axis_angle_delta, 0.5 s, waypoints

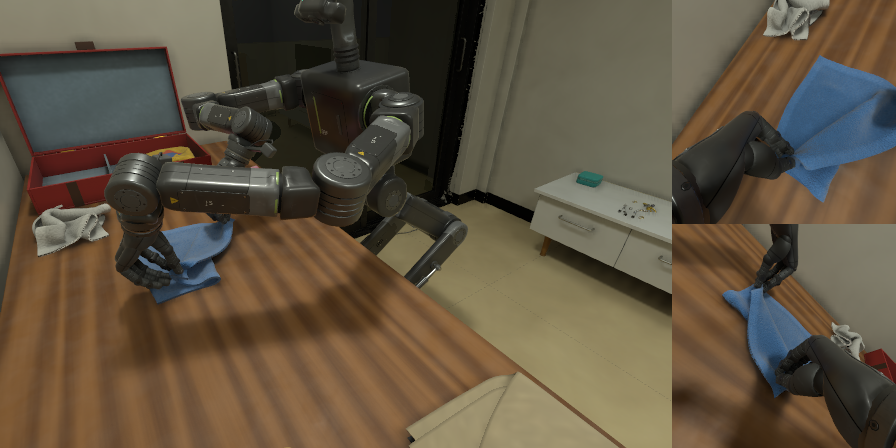R 457 66 44, 0 0 -100, 99 12 0, 0, tips 15 46 124, 22 55 125, 4 56 126, -12 49 122, -28 51 109. L 613 211 43, -43 0 -90, -73 58 35, 2, tips 15 -34 126, 21 -50 125, 4 -52 125, -12 -47 121, -27 -49 109. Base. Camera 652 851 471, -47 -72 -51, -84 54 0

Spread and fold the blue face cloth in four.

right position: 1.9 -1.7 2.4; rotation: 0.01 0.07 1.00 7.7; thumb: 0.1 0.9 -0.3; index: -0.1 -0.5 -0.2; middle: 0.1 -0.5 -0.2; ring: 0.0 -0.1 0.0; little: 0.0 0.0 0.0
left position: 0.0 0.0 0.0; rotation: -0.19 -0.91 0.37 0.2; gripper: 0.0; thumb: 0.1 -2.1 -0.7; index: -0.1 0.8 -0.3; middle: 0.0 0.2 -0.1; ring: 0.0 -0.1 0.0; little: 0.0 -0.1 0.0
base: 0.0 0.0 0.0
